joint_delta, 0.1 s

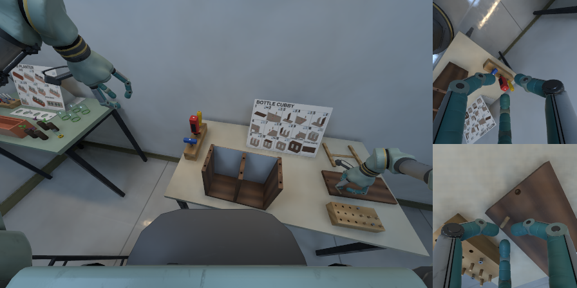R joints 65 69 -100 61 -99 66 -130, 407 -618 59, -1 0 -100, 21 -98 -1, 22, tips 0 -19 132, 17 9 133, -17 10 133. L joints 98 54 -68 101 -142 133 58, 528 321 471, 31 0 -95, 46 88 15, 36, tips 0 26 147, 23 -13 147, -23 -13 147. Torso joints 436. Base. Head 0 49. Camera 104 -1 729, 66 0 -75, 0 -100 0

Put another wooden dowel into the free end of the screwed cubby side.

R467482509466527470489499t500500500i499500500m500499500 L500500500501500500500501t500501500i500500500m500499500 B500500500
